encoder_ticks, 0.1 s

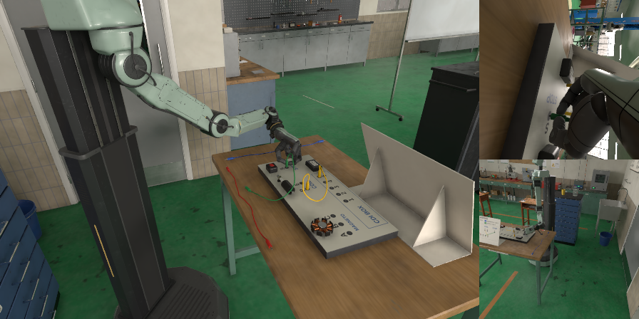R joints -71 42 43 -58 -105 40, 433 447 48, 9 -78 -62, 99 11 1, 0, tips 22 42 128, 24 67 131, 8 54 76, -14 52 68. Torso joints 680. Base. Camera 759 -650 700, -40 78 -48, 90 43 -5
1245,2528,2540,1390,850,2504,0,22,42,128,24,67,131,8,54,76,-14,52,68,680,0,0,2048

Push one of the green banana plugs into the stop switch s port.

1244,2528,2537,1392,849,2502,0,24,50,125,26,59,127,8,54,76,-14,52,68,680,0,0,2048
